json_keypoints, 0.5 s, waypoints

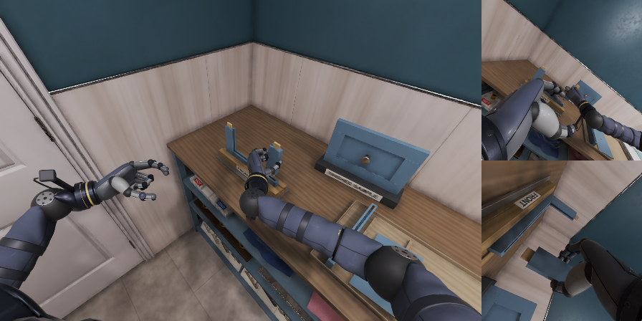R 670 67 181, 84 -54 -10, 54 84 2, 39, tips 16 19 124, 24 72 125, 7 72 125, -10 43 56, -22 42 51. L 410 323 260, 13 -97 -19, -99 -11 -12, 62, tips 15 -8 124, 24 -85 126, 7 -85 125, -10 -40 66, -22 -39 60. Base. Head 16 43. Camera 130 24 666, 70 20 -68, 28 -96 0
{"right": {"points": [569.6, 131.4, 193.1, 654.2, 42.3, 181.0, 686.0, 91.5, 181.9], "thumb": [15.7, 18.7, 124.5], "index": [23.9, 72.3, 125.3], "middle": [6.6, 72.3, 125.0], "ring": [-10.0, 43.3, 55.7], "little": [-21.8, 41.6, 51.0]}, "left": {"points": [393.6, 439.8, 283.3, 369.2, 318.5, 255.1, 450.2, 327.7, 265.2], "thumb": [14.8, -8.0, 124.2], "index": [23.6, -85.2, 125.6], "middle": [6.7, -85.1, 125.4], "ring": [-10.2, -40.0, 66.1], "little": [-21.6, -39.4, 59.7]}, "base": [0.0, 0.0, 0.000], "head": [0.281, 0.752]}

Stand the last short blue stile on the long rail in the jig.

{"right": {"points": [578.8, 126.1, 168.1, 668.3, 44.0, 156.0, 691.7, 81.3, 156.6], "thumb": [17.6, 41.8, 119.4], "index": [22.5, 60.1, 122.6], "middle": [6.1, 62.2, 122.1], "ring": [-10.1, 43.6, 55.5], "little": [-21.3, 41.2, 51.9]}, "left": {"points": [393.6, 438.9, 283.6, 369.2, 317.6, 255.4, 450.1, 326.8, 265.5], "thumb": [15.2, -7.5, 124.3], "index": [23.6, -85.6, 125.6], "middle": [6.7, -85.2, 125.4], "ring": [-10.2, -40.1, 65.9], "little": [-20.9, -39.5, 59.1]}}
